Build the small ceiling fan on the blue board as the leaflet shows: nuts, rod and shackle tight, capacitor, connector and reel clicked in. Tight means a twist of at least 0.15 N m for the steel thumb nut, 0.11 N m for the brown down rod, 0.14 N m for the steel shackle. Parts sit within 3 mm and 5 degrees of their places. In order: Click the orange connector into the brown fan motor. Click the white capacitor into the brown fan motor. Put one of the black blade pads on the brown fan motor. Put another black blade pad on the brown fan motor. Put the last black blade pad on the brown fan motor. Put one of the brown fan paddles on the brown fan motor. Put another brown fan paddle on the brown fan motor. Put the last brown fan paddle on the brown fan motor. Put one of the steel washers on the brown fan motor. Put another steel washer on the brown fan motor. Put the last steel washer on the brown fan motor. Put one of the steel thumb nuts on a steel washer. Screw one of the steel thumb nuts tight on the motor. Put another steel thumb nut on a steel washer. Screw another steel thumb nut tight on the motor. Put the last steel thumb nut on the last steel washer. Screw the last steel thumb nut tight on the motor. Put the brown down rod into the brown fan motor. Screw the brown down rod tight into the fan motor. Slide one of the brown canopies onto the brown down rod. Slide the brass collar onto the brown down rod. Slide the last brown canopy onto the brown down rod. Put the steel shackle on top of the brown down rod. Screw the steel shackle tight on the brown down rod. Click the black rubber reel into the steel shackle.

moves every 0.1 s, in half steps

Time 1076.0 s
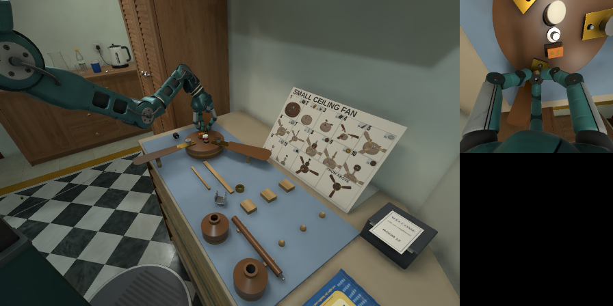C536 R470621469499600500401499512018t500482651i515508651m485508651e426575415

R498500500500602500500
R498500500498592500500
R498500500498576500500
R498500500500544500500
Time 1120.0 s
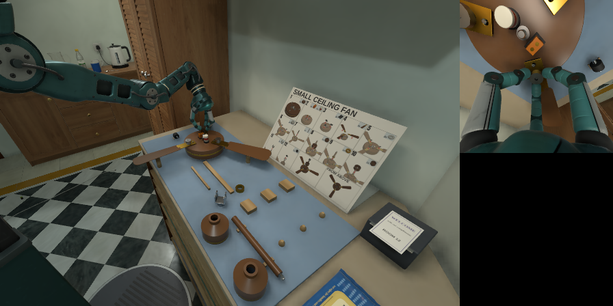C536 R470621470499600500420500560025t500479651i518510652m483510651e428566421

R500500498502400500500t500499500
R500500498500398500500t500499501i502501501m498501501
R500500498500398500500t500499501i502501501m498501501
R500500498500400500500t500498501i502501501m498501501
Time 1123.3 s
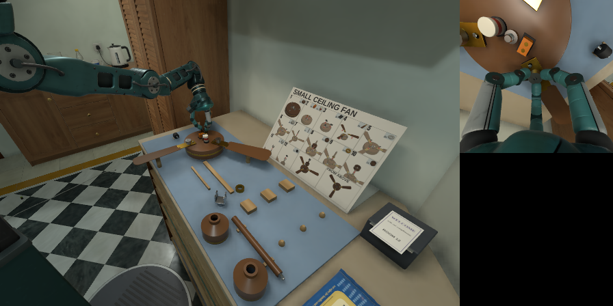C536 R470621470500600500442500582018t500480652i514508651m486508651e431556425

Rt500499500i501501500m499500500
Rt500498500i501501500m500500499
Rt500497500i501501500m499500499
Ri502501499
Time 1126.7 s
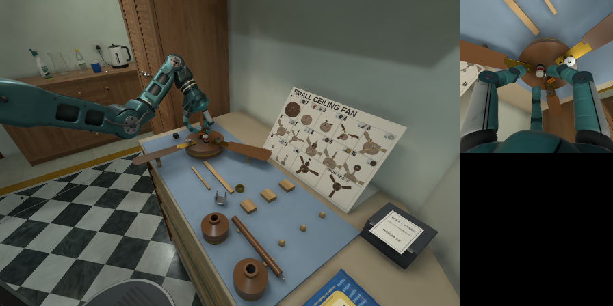C536 R474605438512599511426502567042t500470653i525515652m475515652e423574393

R504504501 B501500460
B500500445
B500500436
R501498496 B500500430
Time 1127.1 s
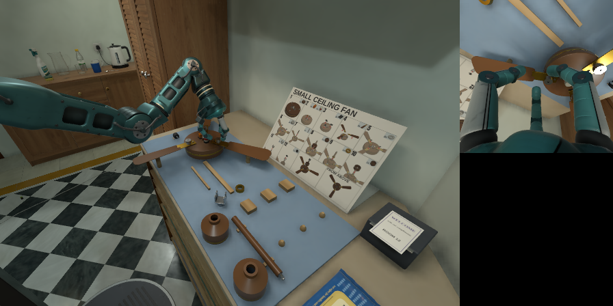C536 R492606423513599508437502578042t500470653i525515652m475515652e434574385

B500500430
B500500434
B500500442
B500500455
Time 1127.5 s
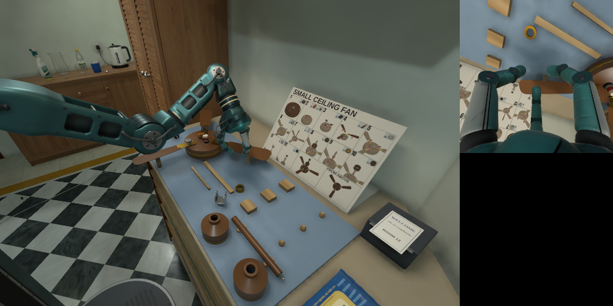C536 R511606399514599505453502588042t500470653i525515652m475515652e446574373

B500500470
R496500503 B500500486
R497500507
hold
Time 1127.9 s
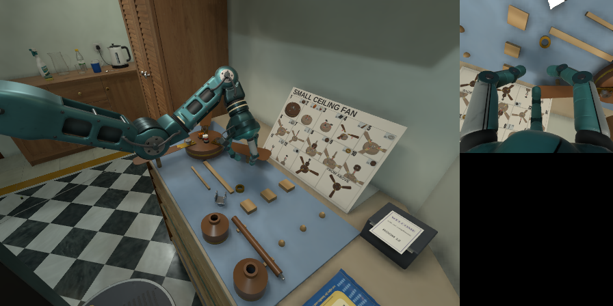C536 R515606391515599505459502591042t500470653i525515652m475515652e449574369

hold
hold
hold
R503506490500496502500
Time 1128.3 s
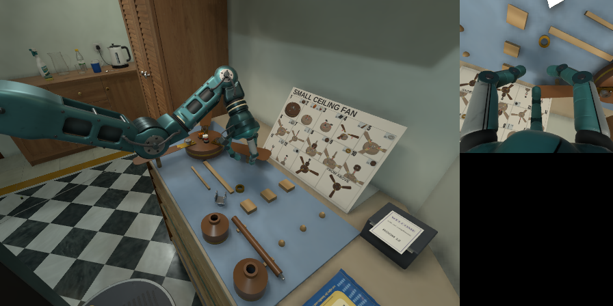C536 R514606392515599505458502591042t500470653i525515652m475515652e449574369

R505514477501490504500
R510524454499482508500
R513532434499476510500
R516540413499468510500
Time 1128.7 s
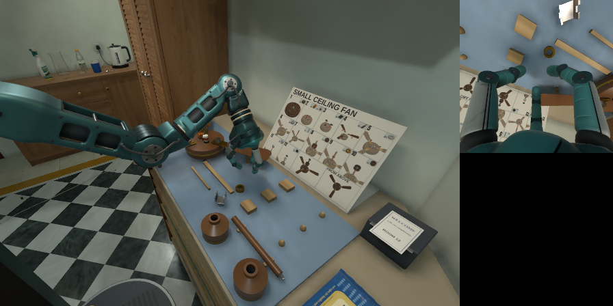C536 R516610383509599506448500585042t500470653i525515652m475515652e449578362

R516546401499464510500
R513546393497462508500
R509542394497462507500
R505540392495464505500
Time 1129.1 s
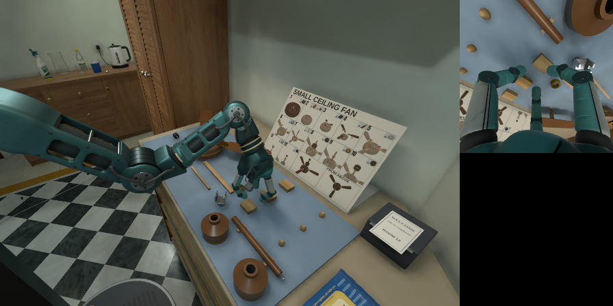C536 R518619364501600506429497570042t500470653i525515652m475515652e448586348

R501536393494466501500
R498530401494468499500
R498524417495474497500
R498516442495482497500
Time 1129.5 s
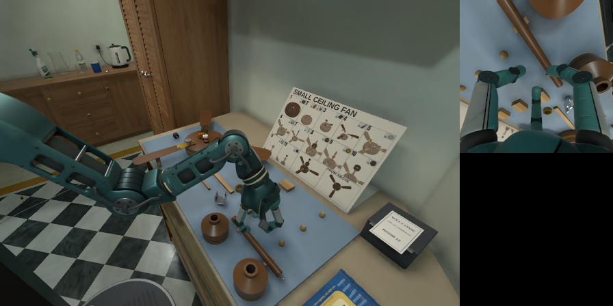C536 R519627340499600502413498549042t500470653i525515652m475515652e443592337

R499510464496490499500
R500504484
R499504496500498500500
hold
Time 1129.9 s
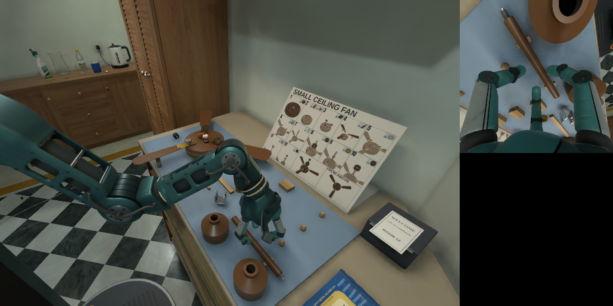C536 R518628335500600500411500545042t500470653i525515652m475515652e441593335

hold
R500498500
hold
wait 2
R498512502
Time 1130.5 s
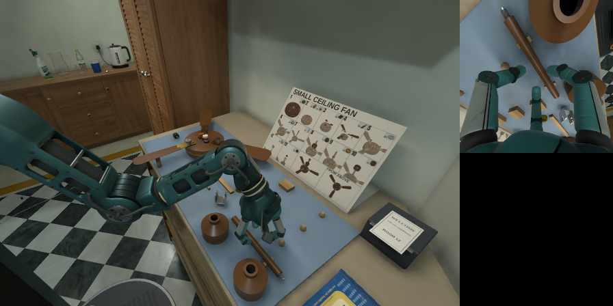C536 R519628335500600500410500545042t500470653i525515652m475515652e441593335

R498524502
R498536502
R500538502
R500530500
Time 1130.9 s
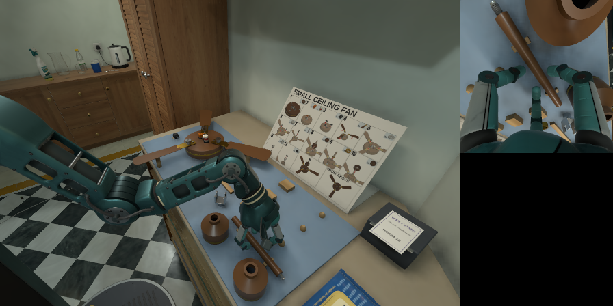C536 R518636335500600500410500545042t500470653i525515652m475515652e440594335

R500516500
hold
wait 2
R500500500t500506500i496498500m504497500
Rt500512500i491495500m509495500
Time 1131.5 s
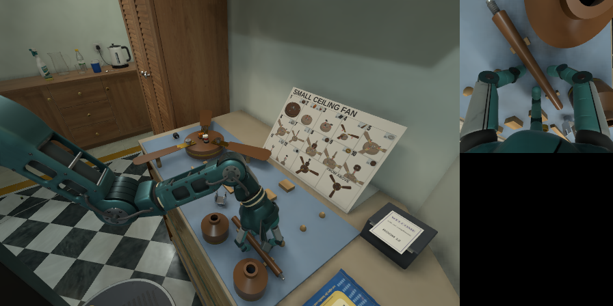C536 R518637335500600500410500545040t500472653i525514652m475514652e439595334

R500500500500502500500t500513500i490494500m510494500
Rt500506500i492495500m504497500
Rt500500499i501500500m505497500
Rt500510495i488493494m510494495
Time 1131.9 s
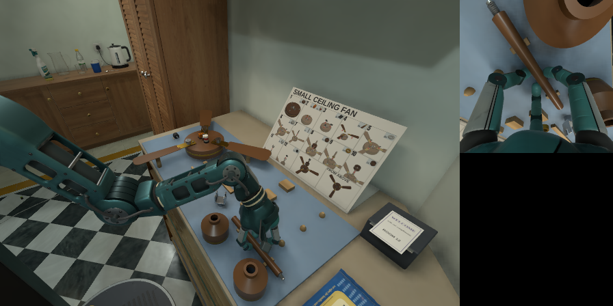C536 R518637335500600500411500545025t500480653i520511654m483510653e439595334

Rt500519491i478487487m520488488
Rt500524487i470483480m527484480
Rt500521488i469482479
Rt500516490i470482480m519489486
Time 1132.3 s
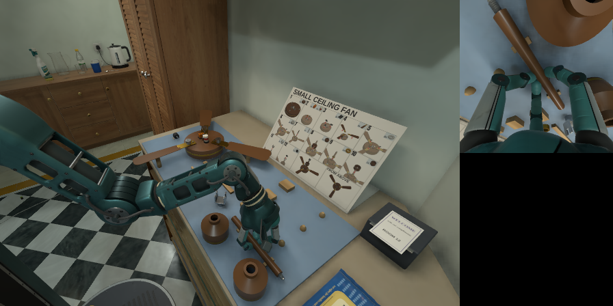C536 R519637336500600500411500545011t500492648i521512653m492504648e439595335

Rt500512493i470483481m516491488
Rt500510494m515491489
Ri471483482
Rm514492490
Rt500510495
Ri471484483
R495498497
R495492497t500509495i472484484m513492491
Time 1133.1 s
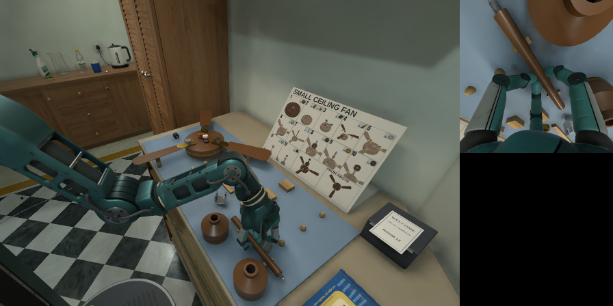C536 R519637336500600500411500545011t500492648i521512653m492504648e439595335

R495482497t500508495i473485484m512493491
R495466497i474485485m511494493
R498460498t500507496i475485485m510494493
R500466502i475486486m510494494
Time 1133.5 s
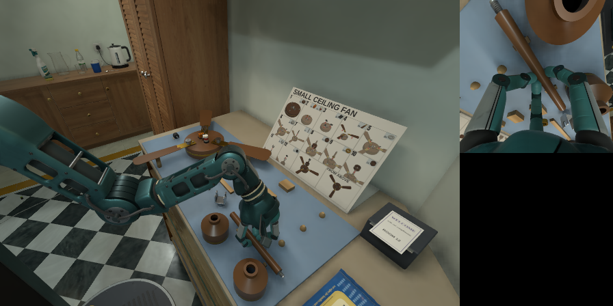C536 R518631335500600500411500545011t500492648i521512654m493504648e440594335

R500478502
Rt500506497
R500496500m509495494
hold
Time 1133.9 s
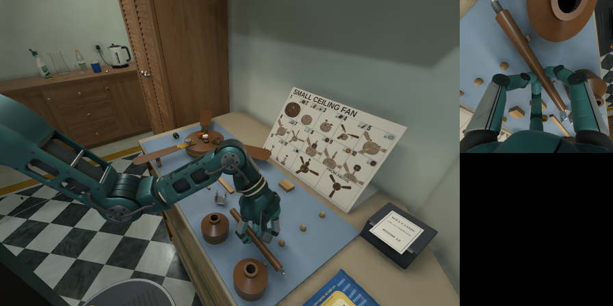C536 R518628335500600500411500545011t500492648i521512654m493504648e441593335

Rt500506497i477486487
R500498500
Rt500505497m508495495
Ri477487488
Rm507496495
hold
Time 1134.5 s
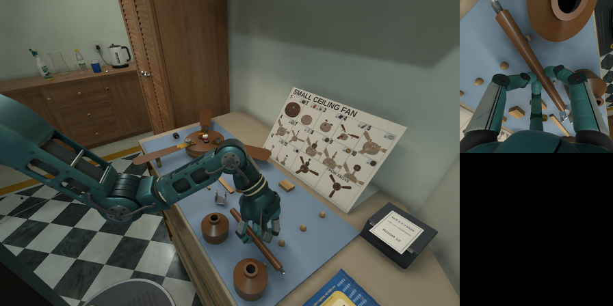C536 R518628335500600500411500545011t500492648i522512654m493504648e441593335

hold
R500492512506504499500
R500484526514510500500i477487487m508495495
R499472547527520502500
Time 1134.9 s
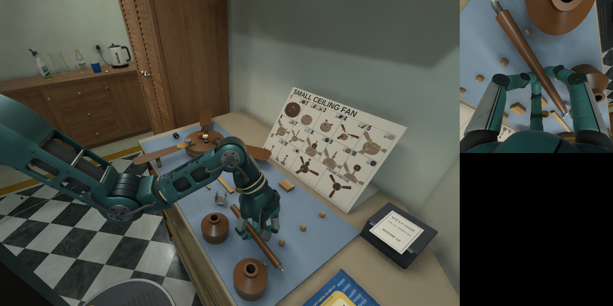C536 R518627338500600505412498548011t500492648i522512654m493504648e442593335

R497462565539528503500
R495454581551534507500
R491450590560536510500
R487450591565536515500
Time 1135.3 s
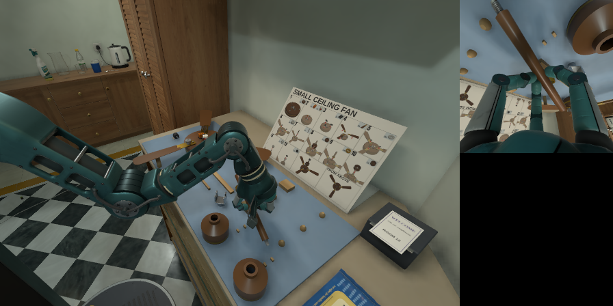C536 R517619353501594534424478561011t500492648i522512654m493504648e445590336

R482452587567532519500
R478452584568528525500
R471452581567526531500
R467452577566526535500
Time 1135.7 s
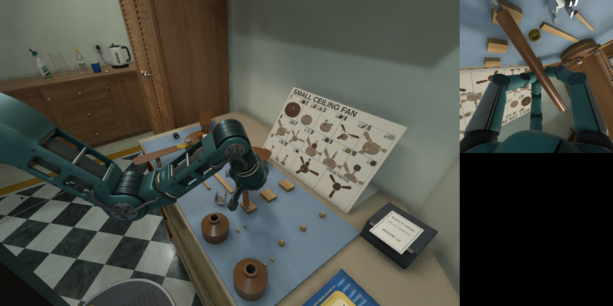C536 R513607375502563578448434554011t500492648i522512654m493504648e445591334

R464452576566524539500
R462452574563520544500t500506497i476486487
R462452572562520550500
R459454568557518559500
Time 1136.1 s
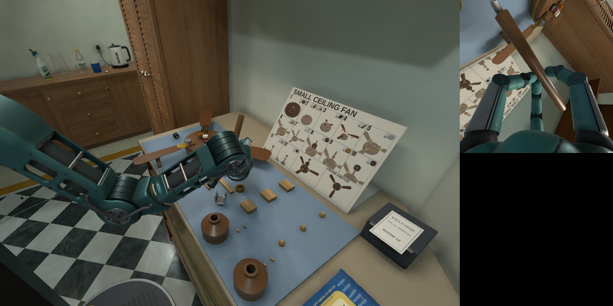C536 R505595392504522597481405523011t500492648i522512654m493504648e440594333

R459458564553514563500
R460464562548510568500
R462470560543508575500
R464476558538504580500
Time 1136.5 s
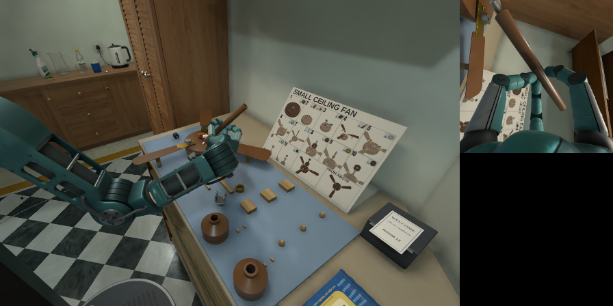C536 R497586406510491599531406488011t500492648i521512654m493504648e435597335

R464484558532500580500
R465494555526496583500
R465500555520492586500
R463506556514486585500
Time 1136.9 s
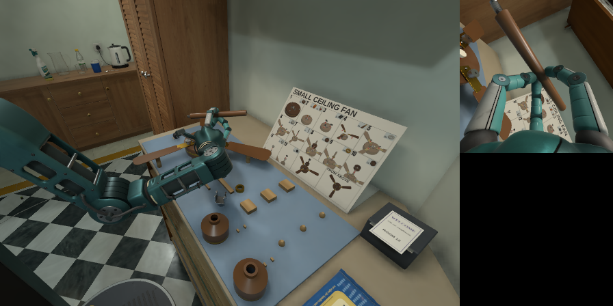C536 R490584418519480596579445473011t500492648i521512654m493504648e431599339

R462510558510482585500
R462514558506480586500
R460516560504478584500
R456516561502476583500
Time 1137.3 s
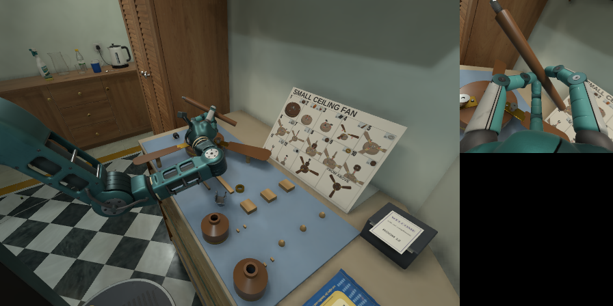C536 R481587431516486598599505485011t500492648i521512654m493504648e429598344

R454514561502476583500
R454512559502480585500
R458512559502484583500
R467512549503492576500
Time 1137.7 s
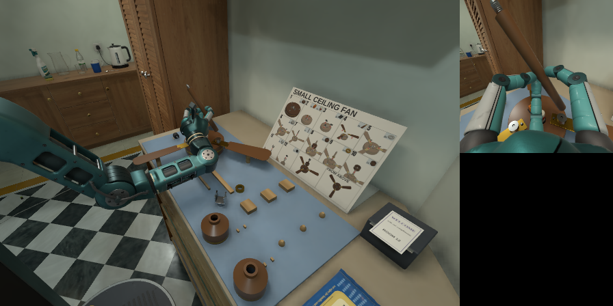C536 R472590444507493599579562499011t500492648i522512654m493504648e427598350

R477512538503500566500
R487510524501504546500
R494504513500506528500
R497502505500504514500
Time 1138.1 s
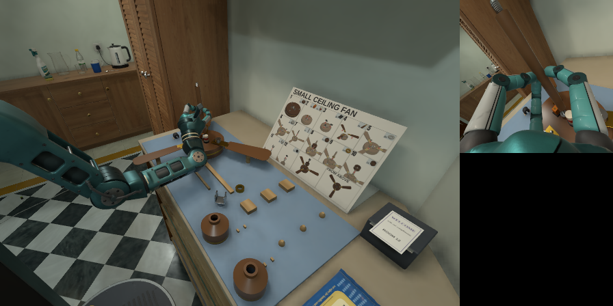C536 R469593450511495599551586499011t500492648i522512654m493504648e421600351

hold
Rt500505497i477487487
R500498500502500498500
hold
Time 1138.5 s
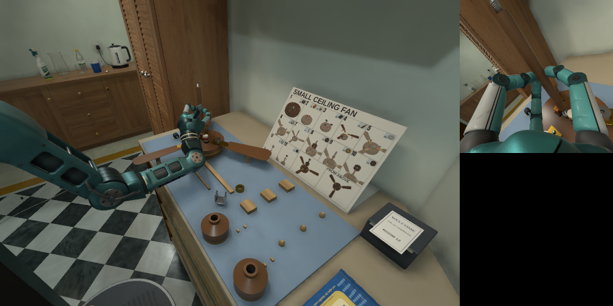C536 R469593450511495599549587499011t500492648i522512654m493504648e421600351

hold
Rt500506497i476486487m509495494
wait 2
R500504500498500500500
R500508500496500501500
R502510500
R502510500498500500500
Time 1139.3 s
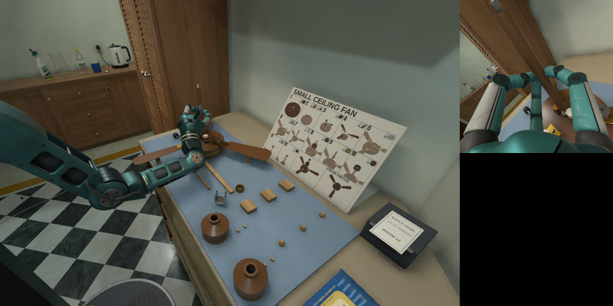C536 R469594450511497599549587497011t500492648i522512654m493504648e421600351

R500508500
R500506500
hold
hold
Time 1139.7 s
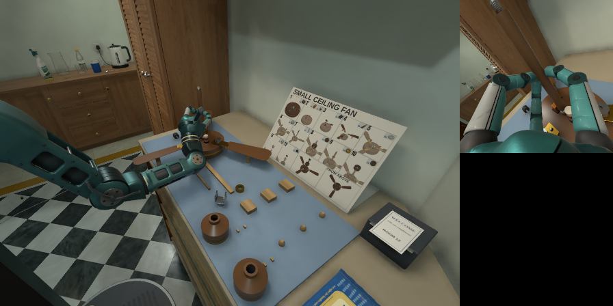C536 R469596450511497599549587497011t500492648i522512654m493504648e421600351

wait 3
R500496500
R498492500
R498488500
R500486500
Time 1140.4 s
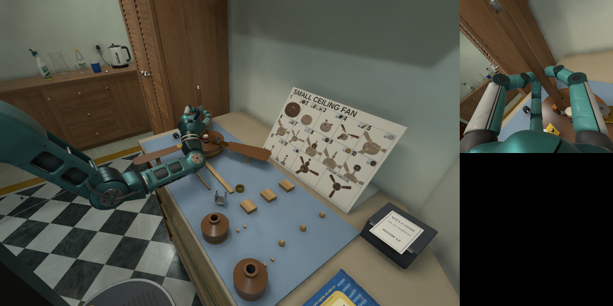C536 R469594450511497599549587497011t500492648i522512654m493504648e421600351

R500488498
R500490498
hold
R500498500
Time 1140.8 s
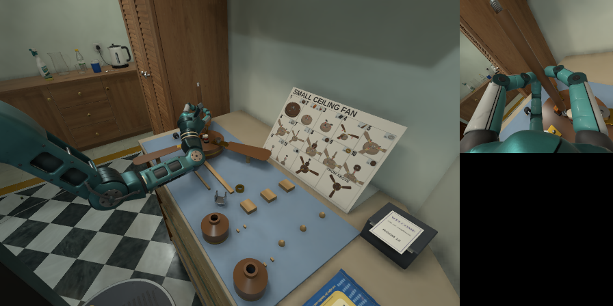C536 R469593450511497599549587497011t500492648i522512654m493504648e420601350

hold
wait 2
R500504498
R500508498502500500500
R500510498
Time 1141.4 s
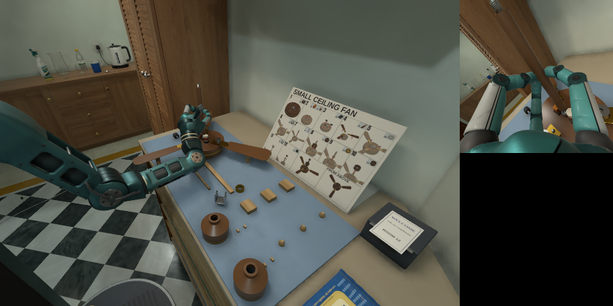C536 R469594450511496599549587498011t500492648i522512654m493504648e421601351

R500510498
R500508498
R500506500
R500502500
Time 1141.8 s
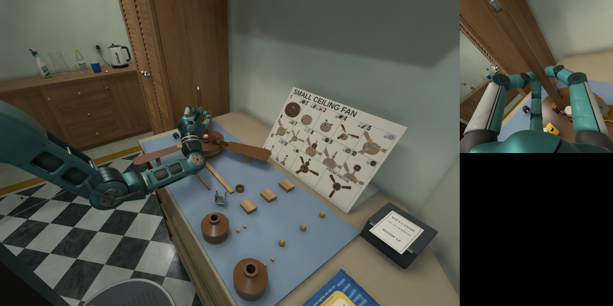C536 R469596450511496599549587498011t500492648i522512654m493504648e421600351

hold
hold
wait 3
R500502500
R500506500
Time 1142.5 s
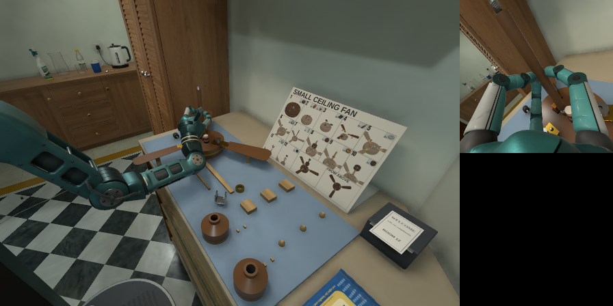C536 R469596450511496599549587498011t500492648i522512654m493504648e421600351

R500508500
R500508500
hold
hold
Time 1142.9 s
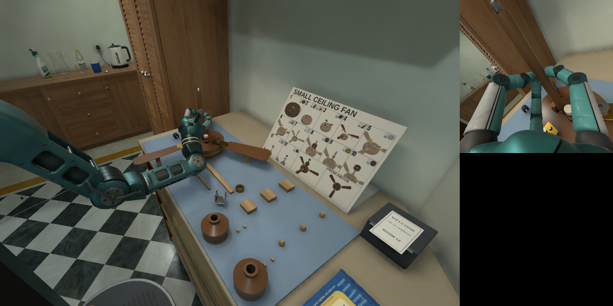C536 R469597450511496599549587498011t500492648i522512654m493504648e421600351

R500500498500506500500
R498500500500514500500
R496500501500524500500
R494500503502532500500
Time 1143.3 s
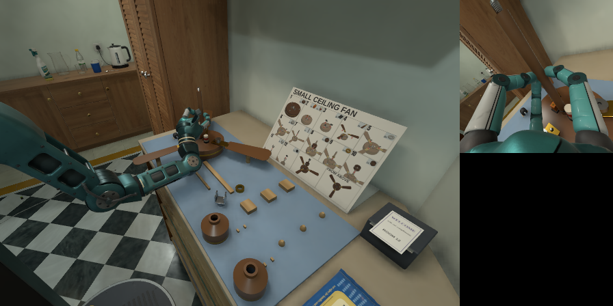C536 R469597450521496598549587493011t500492648i522512654m493504648e417602349

R494500503502538500500
R494500503500540500500
R495500505500538500500
R496500503500536500500
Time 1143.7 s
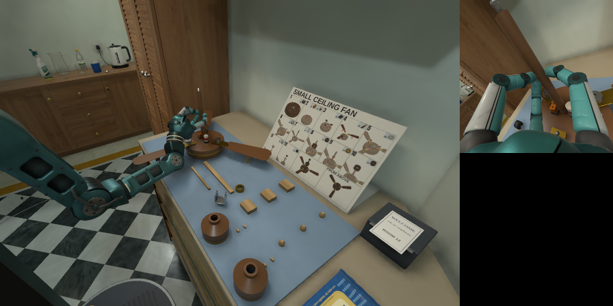C536 R468597451544496590545587482011t500492648i522512654m493504648e408605346

R496500503500528500500
R498500500500518500500
hold
R500502498
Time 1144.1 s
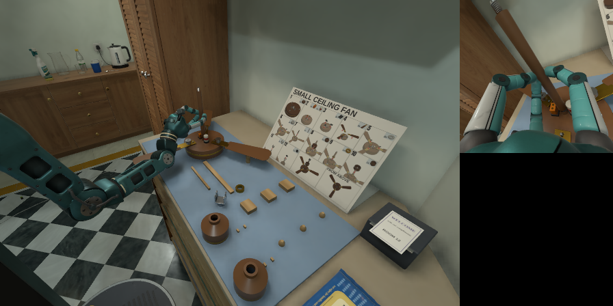C536 R468597452559496580541587474011t500492648i522512654m493504648e405605346

hold
hold
R500502498500502500500t500503498i479488489m506497496
Rt500493501i489493494m496502501
R500502498500500500500t500482504i500500498m485508504
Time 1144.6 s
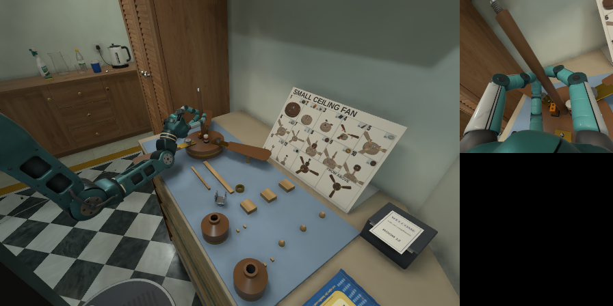C536 R468597452560496580541587474011t500491648i522513654m493504648e405605346

Rt500480504i504502498m482510505
Rt500483503i505503499m482510504
Rt500493501m491505502
Ri502501500m497502500
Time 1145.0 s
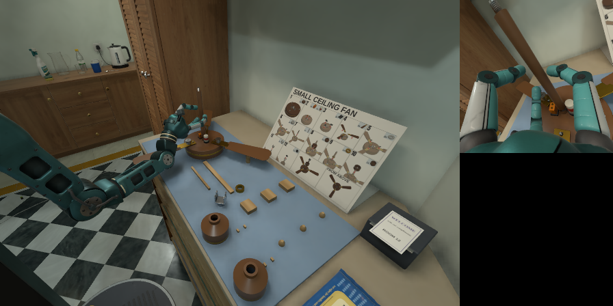C536 R468598451560496580541587474044t500469653i526515652m474515652e405605346

R500498500t500501500
hold
Rm501500500
hold
hold
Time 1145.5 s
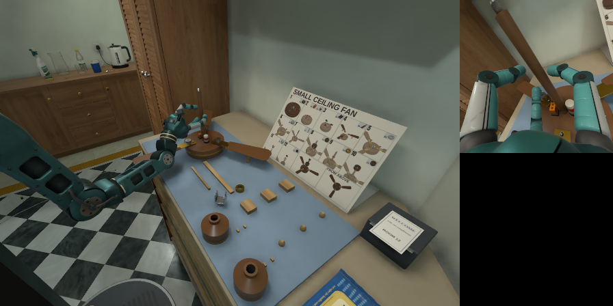C536 R468598451560496580541587474043t500470653i526515652m474515652e405605346

R497500496
R492500489
R485502480
R480500473
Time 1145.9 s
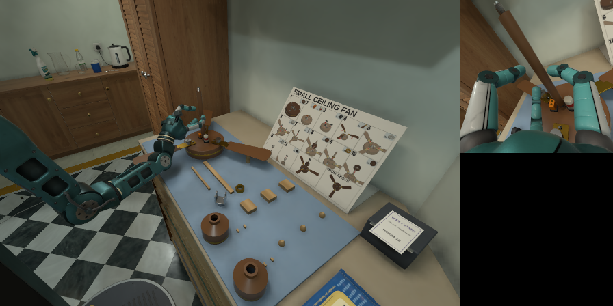C536 R466598448560496580541587474043t500470653i526515652m474515652e404606344

R475502465
R470502462
R475502467
R485500478
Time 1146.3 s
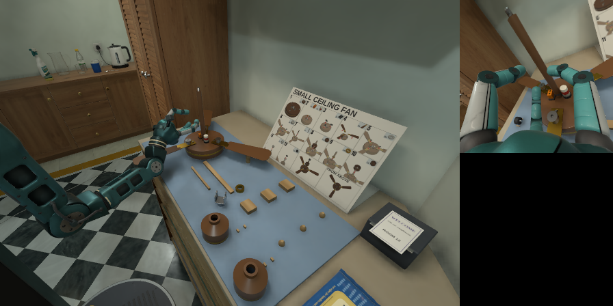C536 R461598442560496580541587474043t500470653i526515652m474515652e398608336

R492500489
hold
R500500500
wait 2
R500492500e500492500
